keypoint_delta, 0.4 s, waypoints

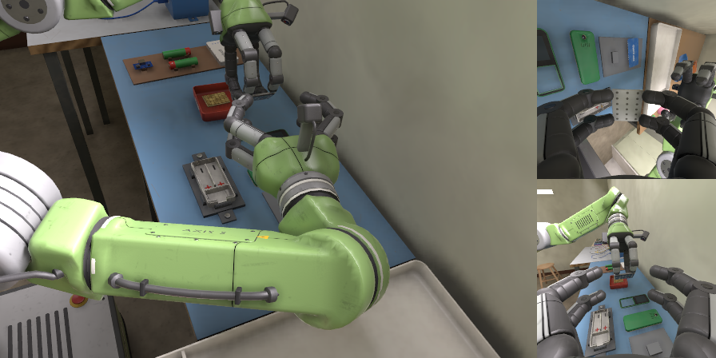R 26 321 447, -19 4 98, 98 2 19, 59, tips 19 -38 139, 18 38 139, -18 37 139, -18 -38 139. L 3 364 535, 22 71 -67, 25 -71 -66, 33, tips 18 26 130, 18 -24 130, -18 -24 130, -18 25 130. Base. Camera 513, 4 71 71, 100 -5 0

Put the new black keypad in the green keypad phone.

R500493474519565500530566484t500500500i500500500m500500500r500500500 L508522495476578577468535592t500500500i500502499m500503499r500497499 B500500500
